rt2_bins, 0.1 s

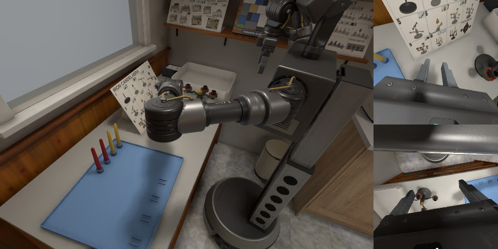R 210 15 462, 0 0 -100, -26 97 0, 110. L 580 248 195, 62 -29 -73, -43 -90 0, 30. Base. Camera 73 863 766, 37 -67 -64, -84 -54 8

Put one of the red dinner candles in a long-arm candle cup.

0 128 128 128 128 128 128 0 135 145 130 128 128 131 186 128 128 128
